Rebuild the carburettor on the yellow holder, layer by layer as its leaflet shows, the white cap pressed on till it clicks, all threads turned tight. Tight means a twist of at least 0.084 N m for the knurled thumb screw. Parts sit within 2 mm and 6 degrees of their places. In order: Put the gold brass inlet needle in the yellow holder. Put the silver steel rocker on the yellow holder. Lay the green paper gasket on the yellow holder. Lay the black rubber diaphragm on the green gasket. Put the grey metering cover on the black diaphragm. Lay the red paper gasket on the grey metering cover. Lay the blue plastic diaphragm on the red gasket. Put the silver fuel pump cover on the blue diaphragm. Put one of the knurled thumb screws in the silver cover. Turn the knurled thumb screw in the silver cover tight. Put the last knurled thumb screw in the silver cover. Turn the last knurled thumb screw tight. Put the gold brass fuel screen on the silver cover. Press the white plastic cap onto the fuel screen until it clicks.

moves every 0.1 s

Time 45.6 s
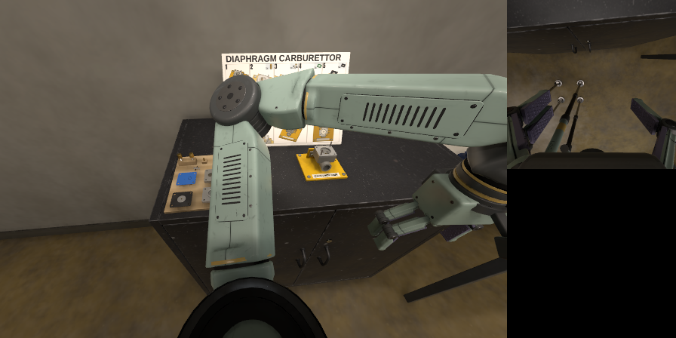C545 R574582288500600500600500501120e496541329

R500500500500500500460
R497500502500499500460
R492500505500498500460
R482499511500494500460
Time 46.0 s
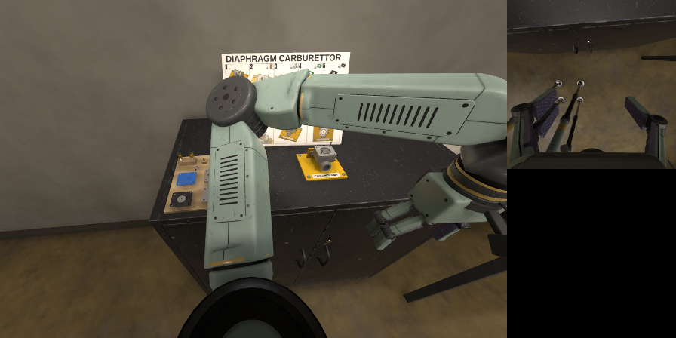C545 R572582289500600500600500503102e494541330

R472498518500488500460
R463498524500482500460
R456498528500477500460
R453498530500475500465
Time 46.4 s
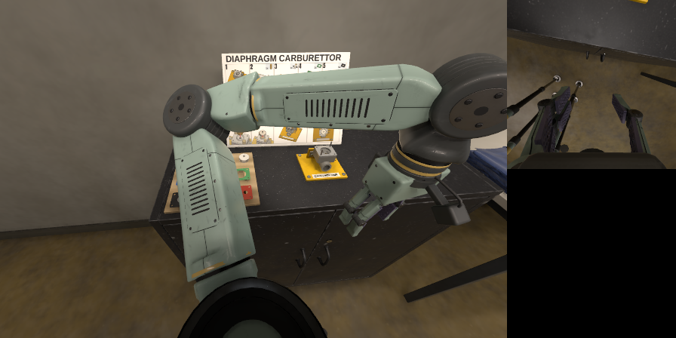C545 R556581299501600500595499531065e476544327

R453497530500475501500
R453497530500476501500
R453497531500476501500e446497466
R452498531500475501500e448492459
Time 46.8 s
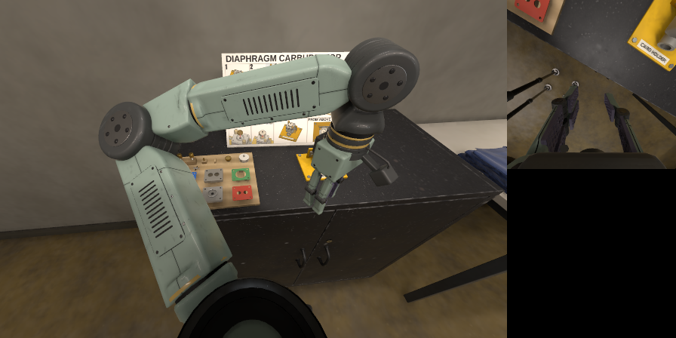C545 R536580312501600500579500561044e452547317

R452497531500475501500e455496461
R452497531500475501500
R452497532500475501500e466496461
R452498531501475501500e471489458
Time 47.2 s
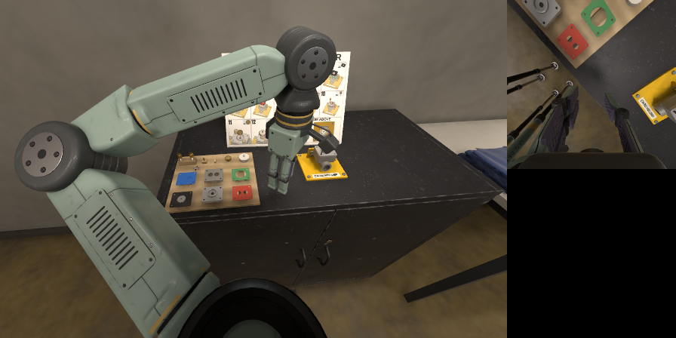C545 R516579325500600499552500585044e436546301

R453497530501475501500e477491463
R452497531501475501500
R452498532500475500500
R452498531500476500500
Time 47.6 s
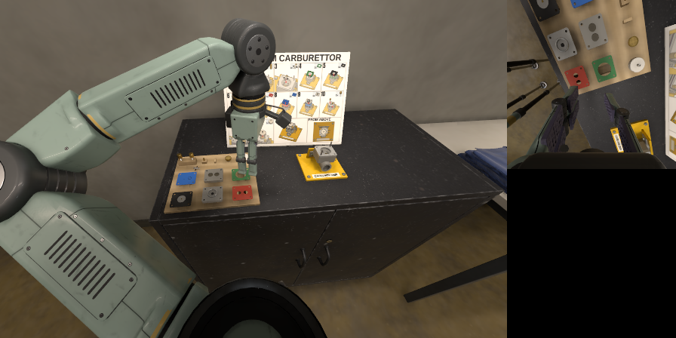C545 R497578337501600499519501598044e427545288

R452498531500475501500
R452497531501475501500
R452497532501475501500
R453497531501475501500
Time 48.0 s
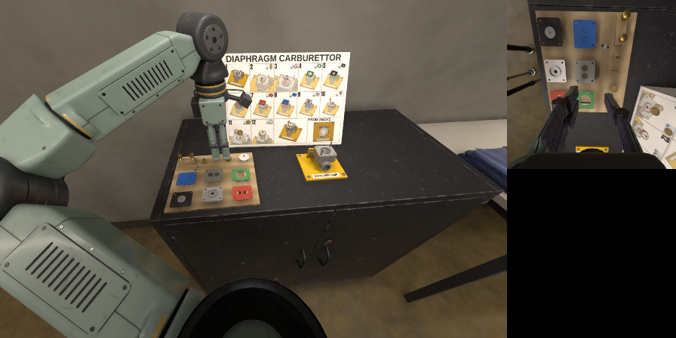C545 R476577350501600499484501599044e424545283

R453498531500475501500
R459503527500479501500
R468510522501484501500
R481515514501491501500
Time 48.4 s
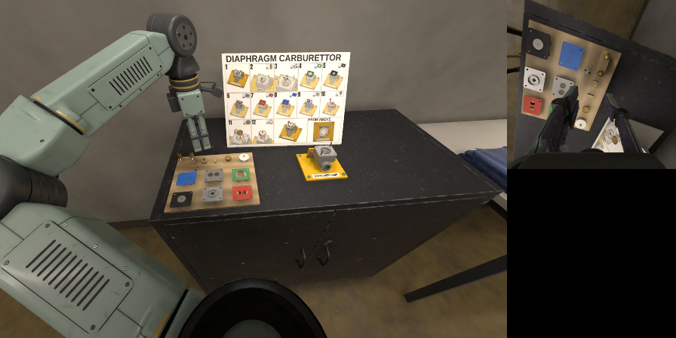C545 R461579360501600499457501590044e424545282

R492516507501496501500
R499512502
R501507501
R501503500
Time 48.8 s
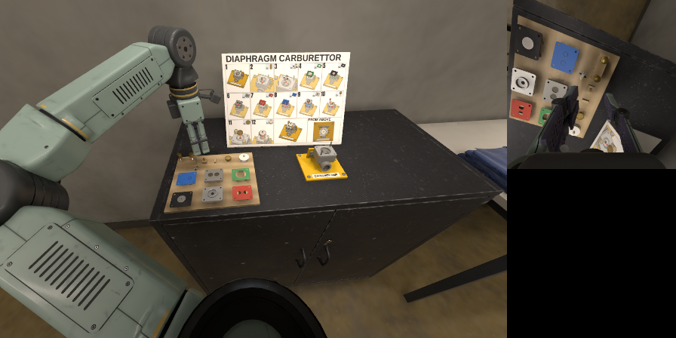C545 R460583361500600500456500590044e423547282

hold
hold
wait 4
R500506500500500500475
R499511499
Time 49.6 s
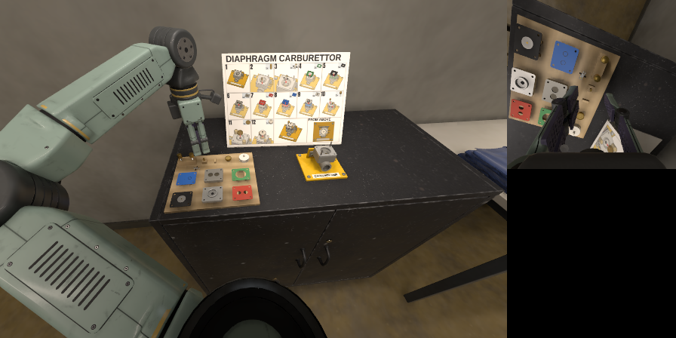C545 R460584361500600500456500590044e423547282

R499513498
R499512499
R500513500
R500513500
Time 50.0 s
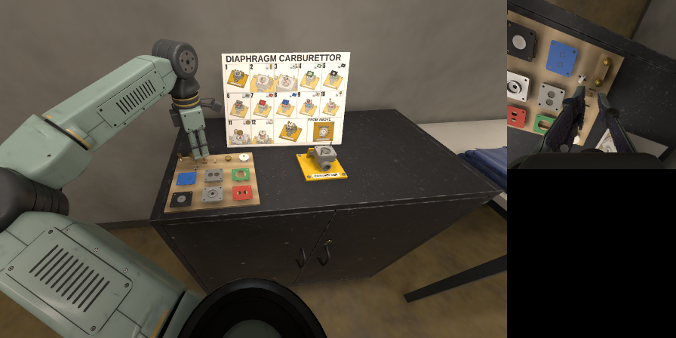C545 R460589361500600500456500590019e422550281

R500513499
R500512500
R500510500
R500508500
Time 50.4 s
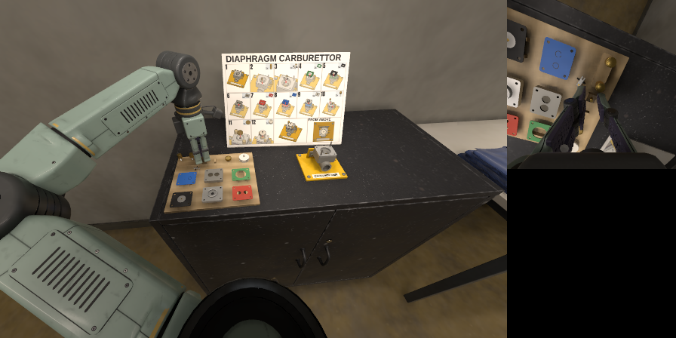C545 R460594361500600500456500590019e421552281

R499505500
R500503500
R500502500
hold
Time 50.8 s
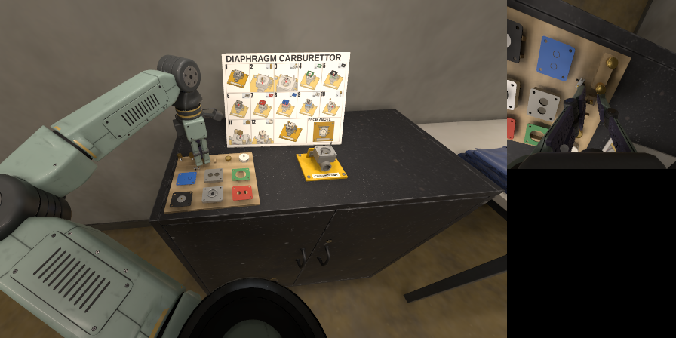C545 R460596361500600500456500590019e421553281

hold
R500500500500501500488
hold
hold
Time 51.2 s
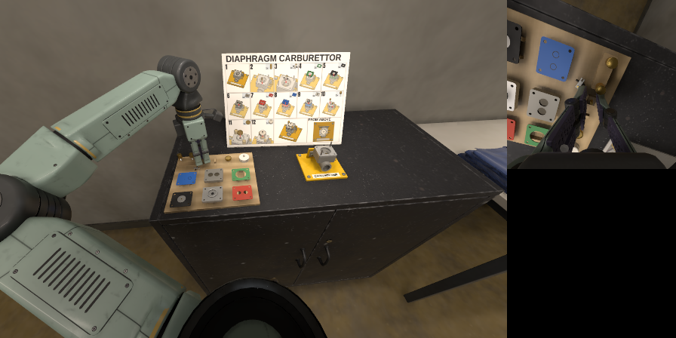C545 R459596361500600500457500590013e420553281

hold
hold
hold
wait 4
R500494500
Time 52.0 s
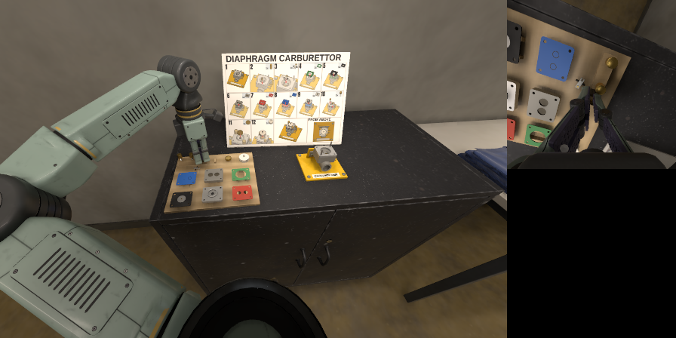C545 R459596361500600500457500590005e421553281

R500486500
R502474500
R506467500
R522468499500499500500
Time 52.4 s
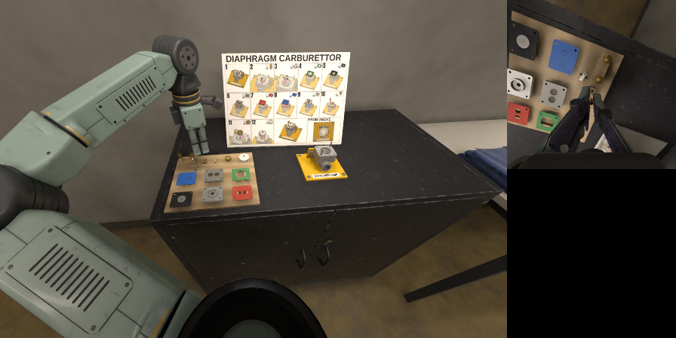C545 R461585360500600500456500590005e422549282

R538474498500497500500
R549484497500497500500
R553490497500497500500
R555494497
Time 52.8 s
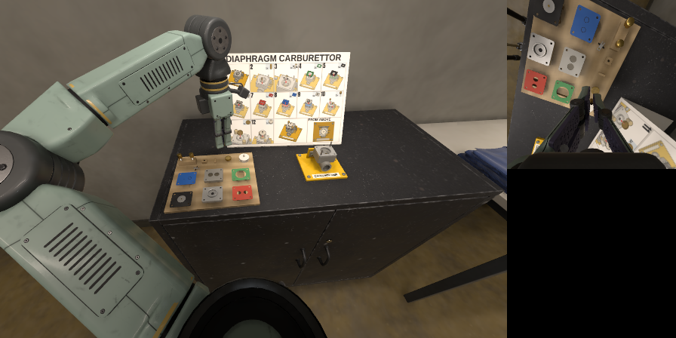C545 R481579359499600500453500588005e428542288

R555495497500497499500
R554495496500497499500
R554494496500497499500
R555494497500498500500e526493527
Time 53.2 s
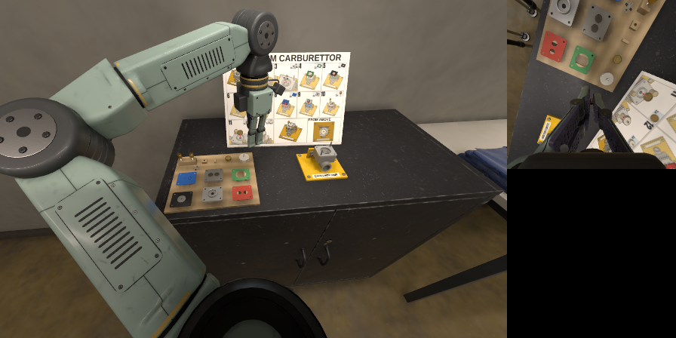C545 R504576358500600500449500586005e438537297

R554494497500497500500e528500531
R554494497500497499500
R553495497500497499500
R554494497e536501529
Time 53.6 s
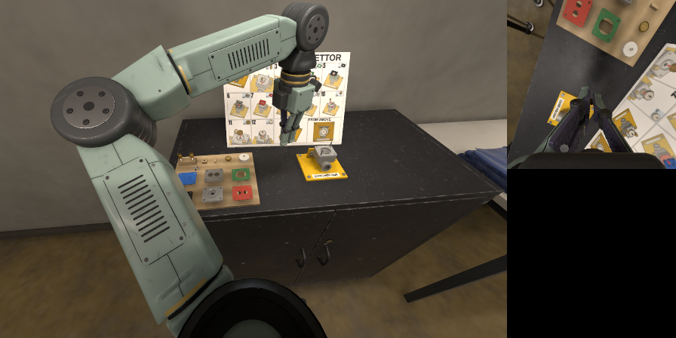C545 R526574356500600500446500584005e450535309

R555494497500498500500e538504529
R556495497500497499500e541499525
R554496497500497500500
R543503497500498500500
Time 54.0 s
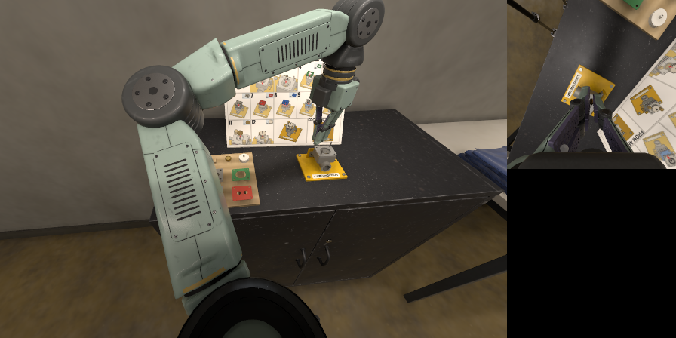C545 R549572355499600499443500582005e467534319

R532511498500498499500
R516515499
R506514500
R500510500
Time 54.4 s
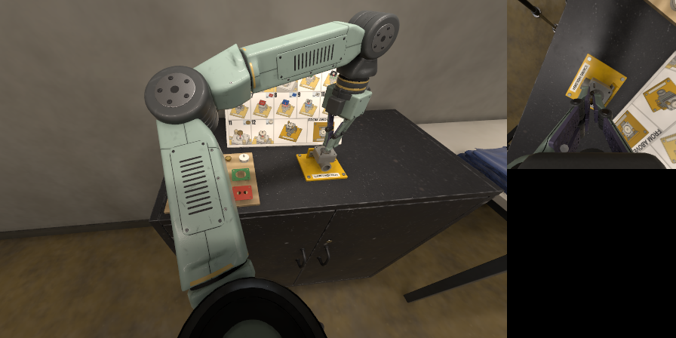C545 R555578355500600499442500581005e473535322

R499505500
R500502500
hold
R500500500
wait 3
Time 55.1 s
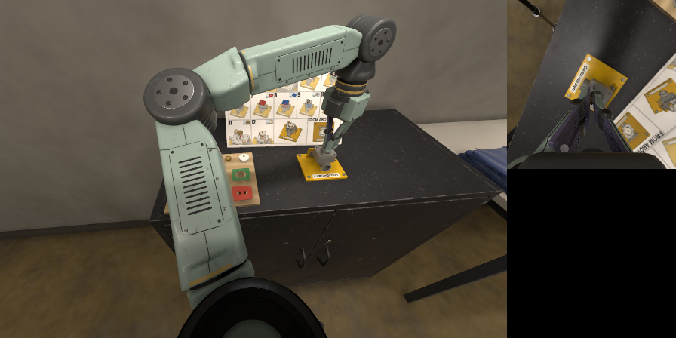C545 R555579355500600500442501581005e472536322

hold
R500504500
R499508500
R499509500
R499507500
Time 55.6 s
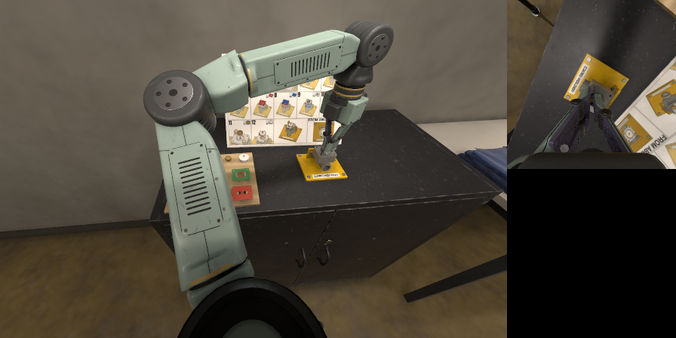C545 R554581355500600500442501581005e472537322

R500504500
R500502500
R500501500501501500500
hold
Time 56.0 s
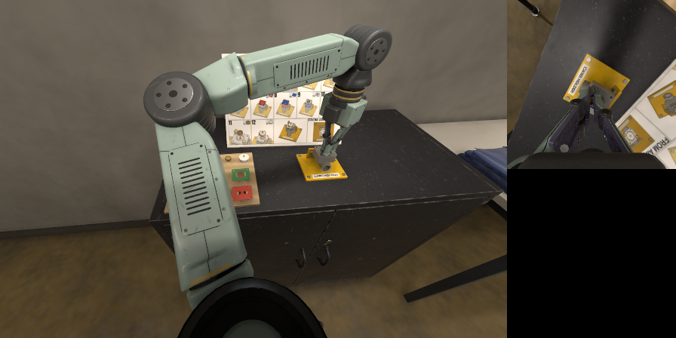C545 R554582355500600500442500582005e471537322

R500500500500500500500
hold
hold
hold
R500501500
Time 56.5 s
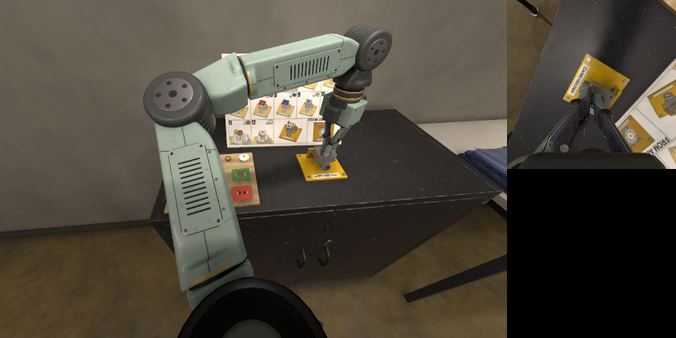C545 R554582355500600500442500582005e471537323

R500502500500500501500
R500503500
R500502500
R500502500
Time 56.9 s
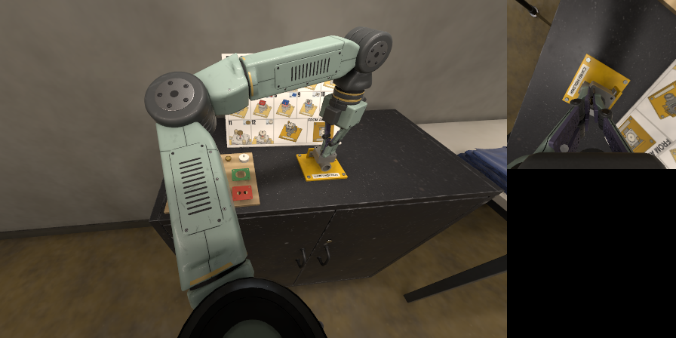C545 R554583355499600500442500582005e472537323

hold
hold
hold
R500500500500500500506
hold
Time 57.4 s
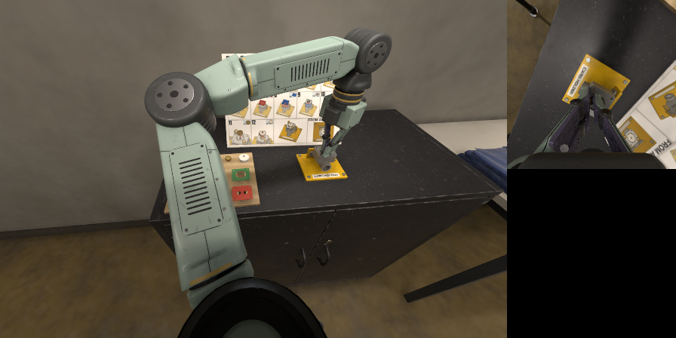C545 R554583355499600500442500582007e472538323

hold
hold
hold
hold
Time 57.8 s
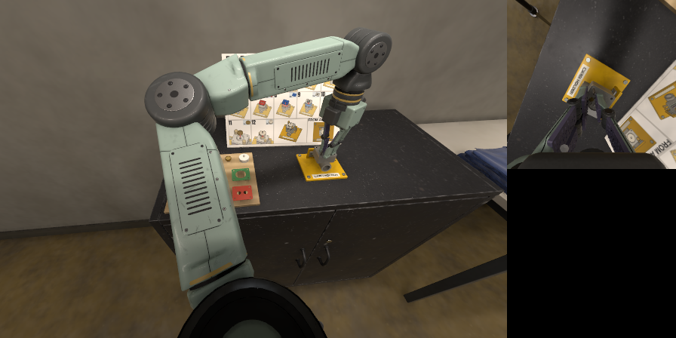C545 R554583355499600500442500582012e472538323

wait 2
R500494500
R499487500
R494477500500498500500
R485473499500496500518
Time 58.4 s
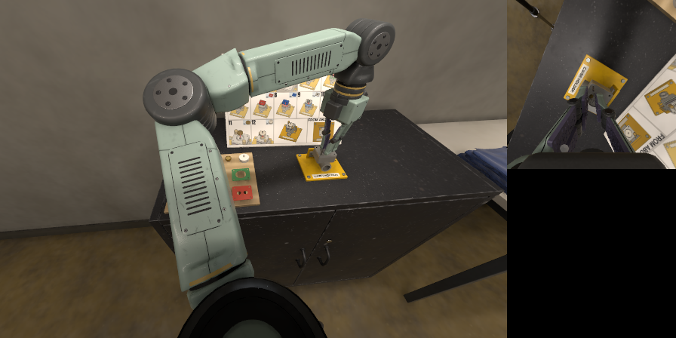C545 R553578355499600500441500581012e472536322

R469482499500492500500
R453496499500489500500
R446504499500487500500
R444506498500486500500
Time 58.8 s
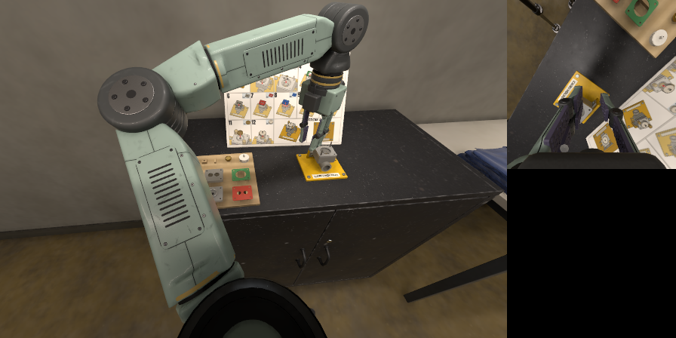C545 R537575354500600500431500572030e459534314

R445506498500486500500
R445506498499486500500
R444506499499486500500
R444506499499485501500
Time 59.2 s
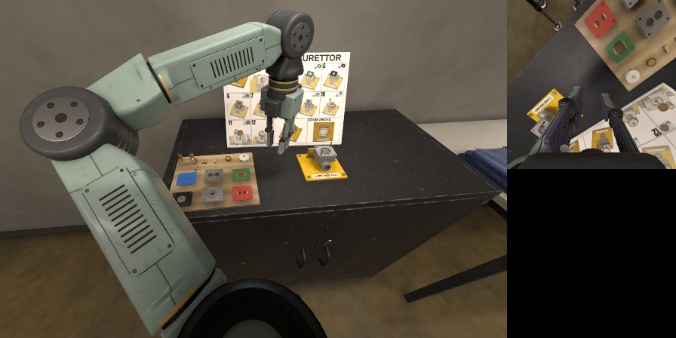C545 R514577354501600500418500557030e442536302

R445506499500486501500
R446505498500486501500
R444506498500486500500
R444506498499486500500
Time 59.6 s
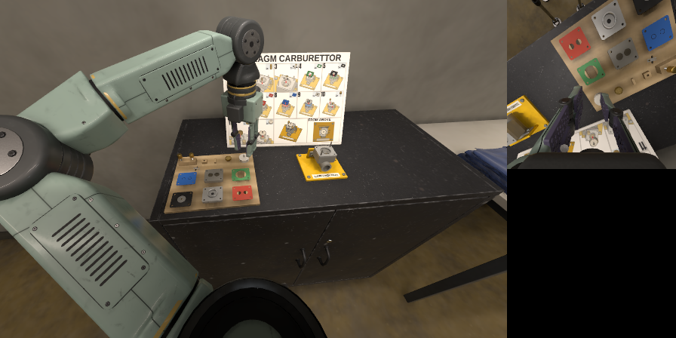C545 R492579353500600500408500539030e431539289

R444506499499486500500
R446505499500486501500
R446506499500486501500
R448508498500487501500
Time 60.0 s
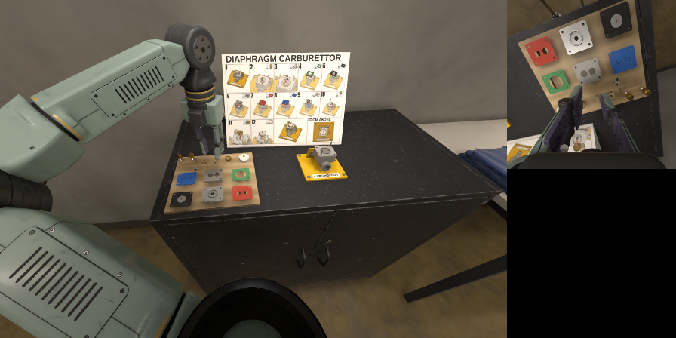C545 R469582352500600500402500519030e423542277

R460517498500490500500
R475524499500494500500
R489523500
R496517500500499501500
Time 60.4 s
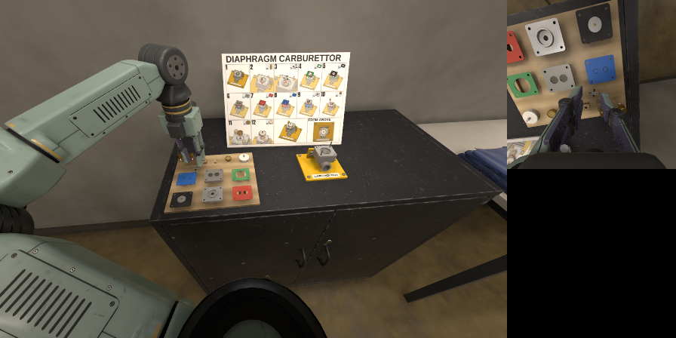C545 R457590352501600500400501509030e419547271

R500510500
R500506500
hold
hold
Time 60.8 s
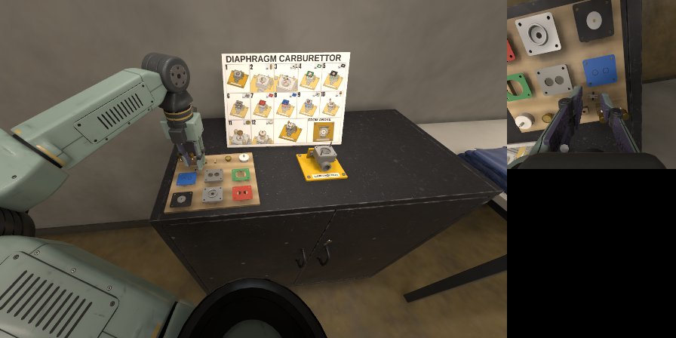C545 R456593352500600500400500509030e419548271

hold
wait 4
R501504500
R501508501
R500510501
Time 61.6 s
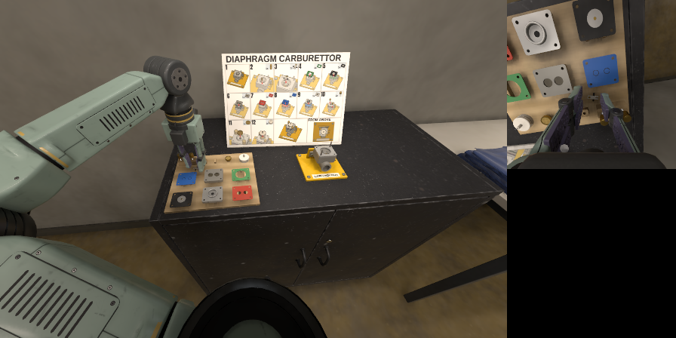C545 R457595352500600500400500509030e418549272

R500510500
R500508500
R500506500
R500504500
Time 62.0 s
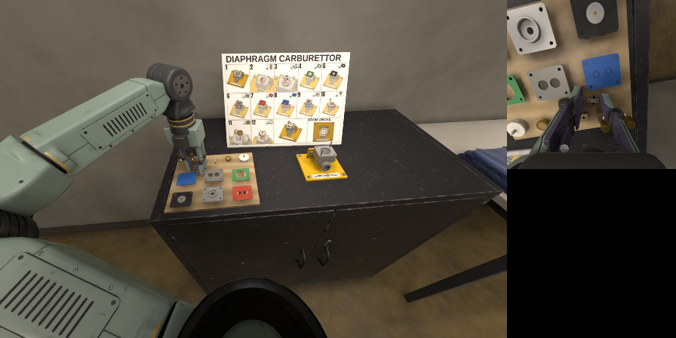C545 R457598352500600500400500509030e418550272

hold
R500501500
R500500500500500500490
R500500500500500500487
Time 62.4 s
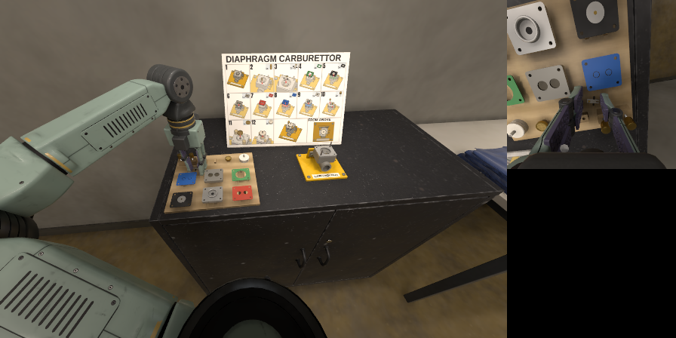C545 R457598352500600500400500509027e418551271

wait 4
R500500500500500500496
hold
hold
R500497500
R500493500
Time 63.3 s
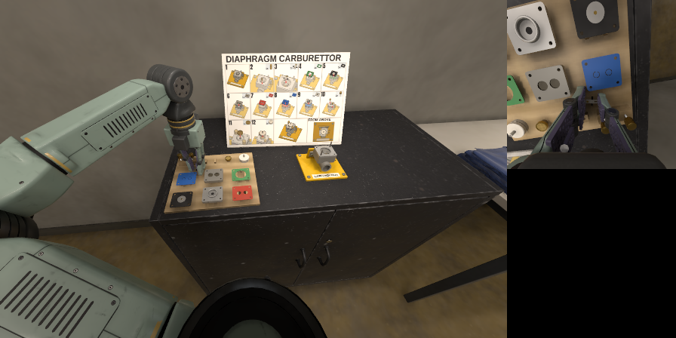C545 R457598352500600500400500509020e418550271

R501488501500496500500
R503485502500490500500
R507488505500476500500
R510495507500462500500e508486507
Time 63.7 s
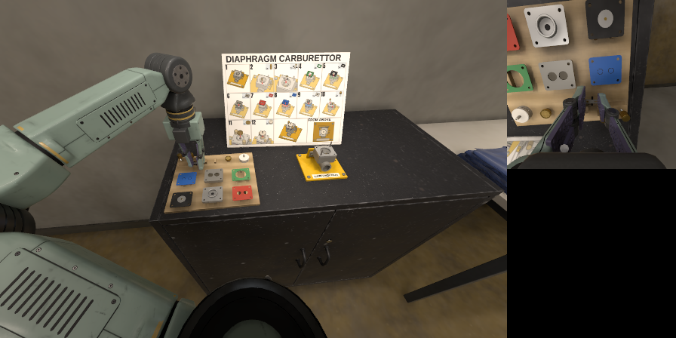C545 R458593353500600500400500492020e420546272

R511499508500455500500e508486507
R512500507500453500500e506494509
R512499508500453500500e505498511
R511500508500454500500e506495509
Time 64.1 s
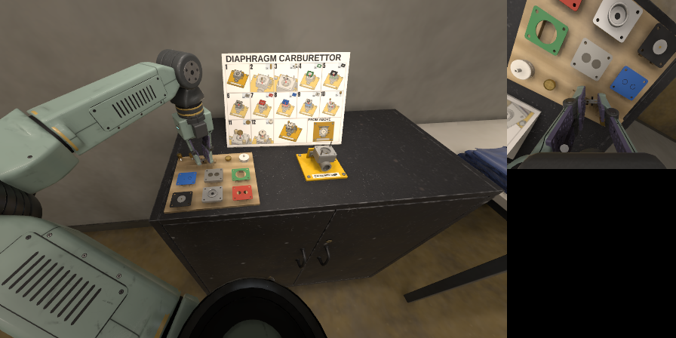C545 R463592356500600500425500434020e422543276

R511500508500454500500e505498511
R512500507500453500500e504500511
R512500507500454500500e504501511
R511501508500456500500e504503511
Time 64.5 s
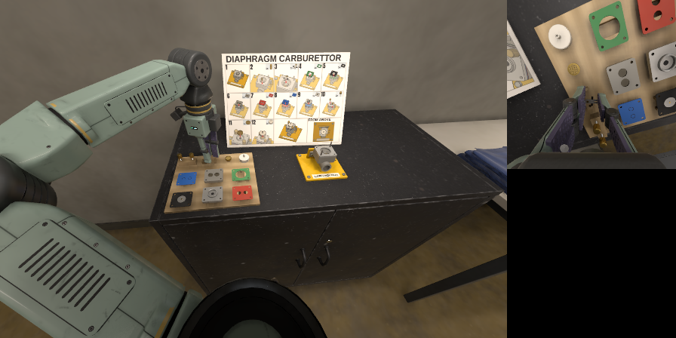C545 R468592359500600500482500402020e425542281

R510504507500469500500e503504510
R509508506500483500500
R506509504501493500500
R502507502
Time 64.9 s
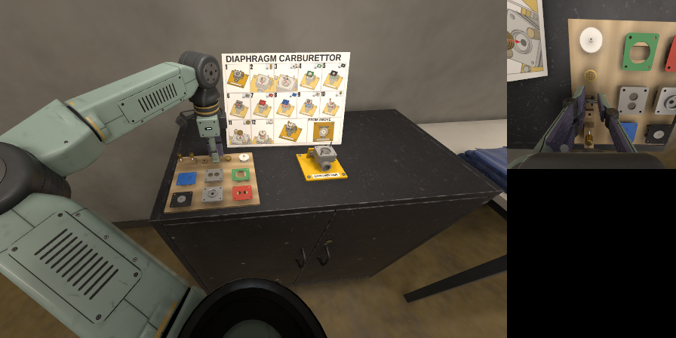C545 R471595362500600500513500401020e426543284

R500504500
R500502499
hold
hold
R500500500
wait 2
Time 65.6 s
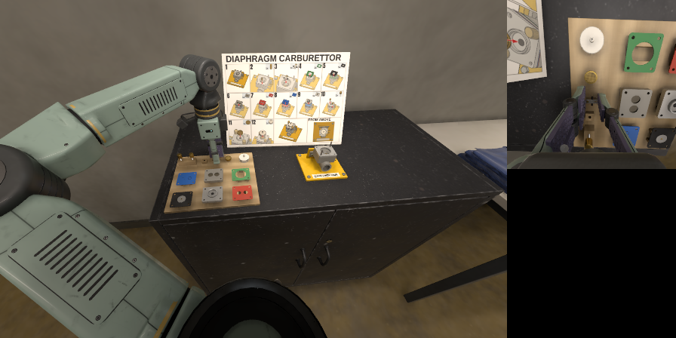C545 R471596362500600500513500401020e425544284

R500500500499500500510
R500500500499500500508
hold
hold
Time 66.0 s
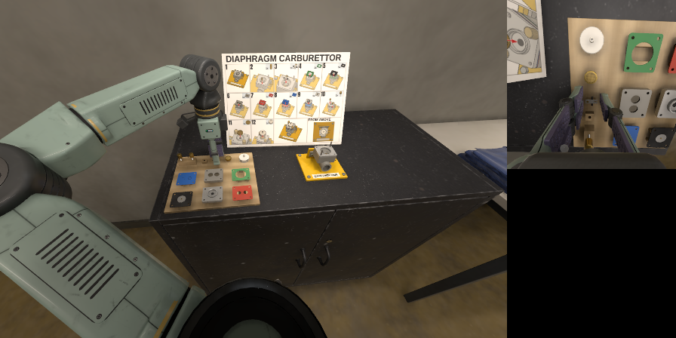C545 R471596362500600499513499401028e426544284

hold
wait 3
R500496500500501500504
R500493500500505500500
R500493500500515500500
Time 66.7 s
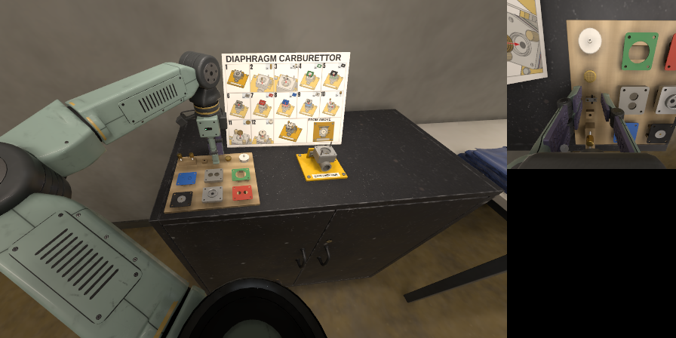C545 R471594362500600500508500400032e426543284

R500497501500527500500
R500499501500537500500
R500499500500542500500
R500498500500544500500
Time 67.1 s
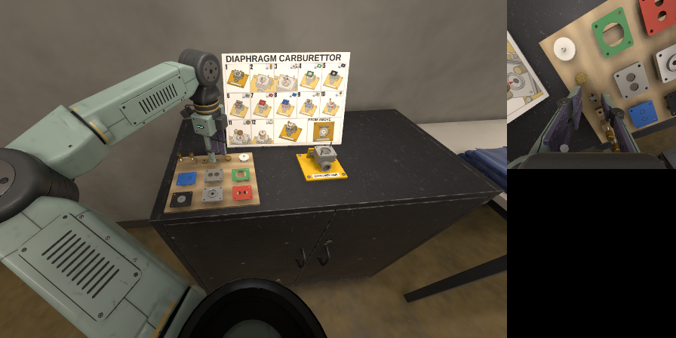C545 R471593362500600500457500410032e425547286

R500498500500546500500
R500498500500546500500
R500499500500544500500
R500499500500545500500e500501500
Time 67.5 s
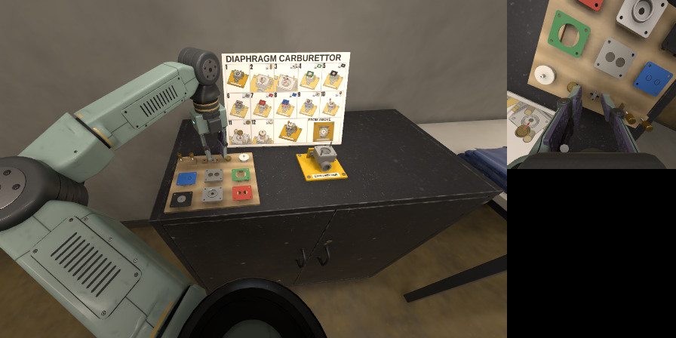C545 R471593362500600500411500454032e424551287

R500499500500545500500
R500498500500546500500
R500498500500545500500e500496498
R500499500500545500500
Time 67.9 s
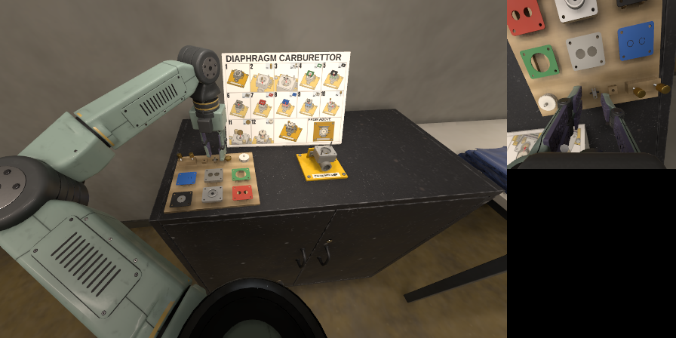C545 R471592362500600500402500518032e424551287

R500498499500545500500
R501499500500545499500e500502501
R500499500500545500500e501493497
R500498500500544500500
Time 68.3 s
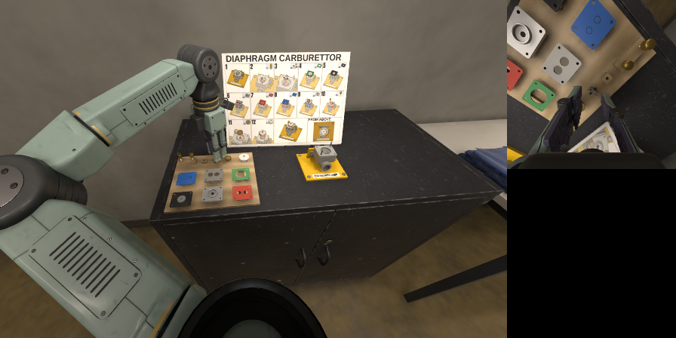C545 R471591362500600500432500573032e424551287

R500498500500544500500e500504503
R500499501500540500500e500497498
R500499500500534500500e501493497
R500499499500525500500
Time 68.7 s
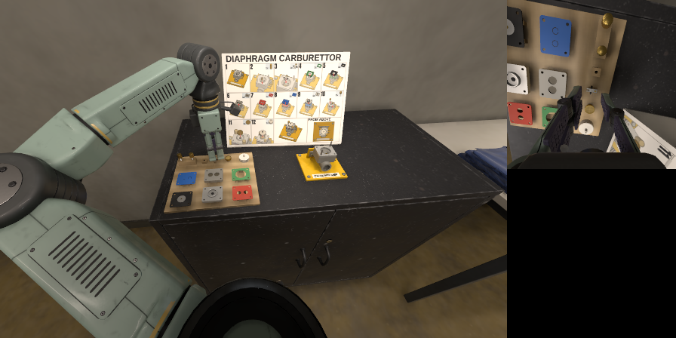C545 R471591362500600500479500598032e425550287

R500500500500516500500
R500501500500508500500
R501500500500504500500
hold
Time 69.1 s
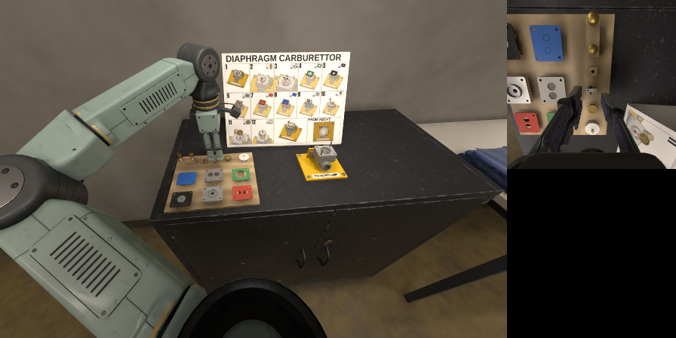C545 R471591362500600500490500600032e424551288

R500500500
R499500500500500500500
hold
R500500500
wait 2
R500506500
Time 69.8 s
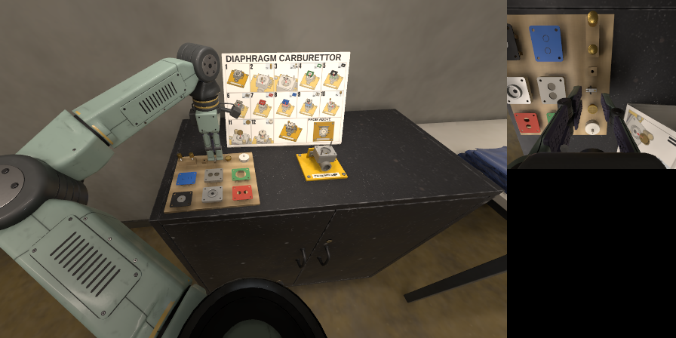C545 R471591362500600500490500600032e424551288

R500512500500499500500
R500513500
R500510500
R500506500
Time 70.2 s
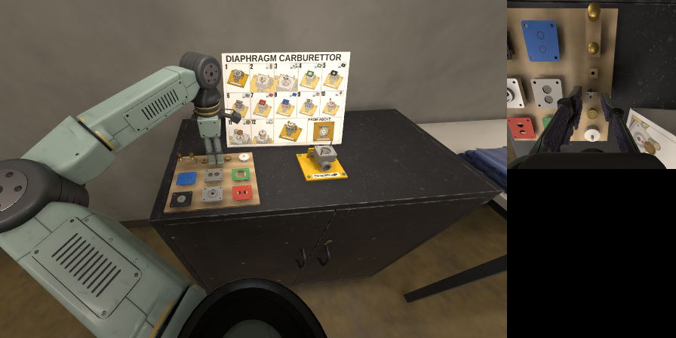C545 R471595362500600500490500599032e424553287

R500504500
hold
hold
R500500500500500500485
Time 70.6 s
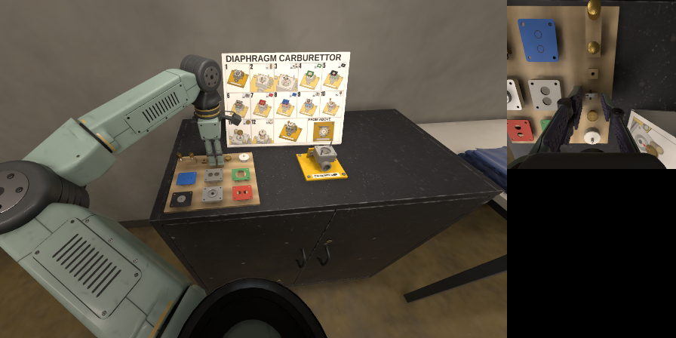C545 R471596362500600500490500599032e423553287

hold
hold
hold
hold
